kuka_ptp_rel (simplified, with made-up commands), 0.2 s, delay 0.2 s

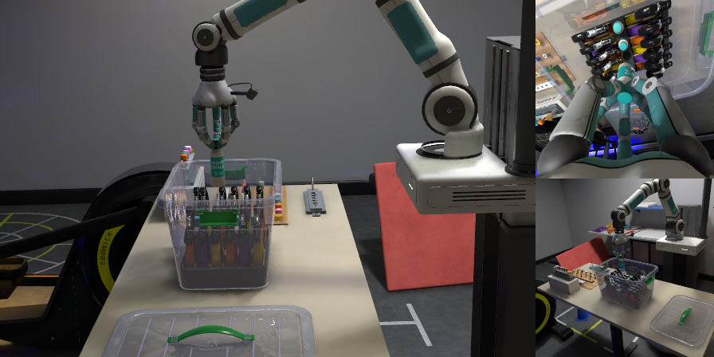R joints 13 23 95 0 63 -31, 595 -125 315, -1 0 -100, 95 31 -1, 17, tips 0 -15 146, 15 -5 147, 10 14 147, -10 14 146, -16 -5 147. Torso joints 691. Base. Camera 436 1735 718, 2 -97 -26, -100 -1 -3

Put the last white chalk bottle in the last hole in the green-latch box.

PTP_REL {A1 -0.11, A2 0.15, A3 -0.16, A4 0.00, A5 0.03, A6 0.11}
GRIP(2.5)
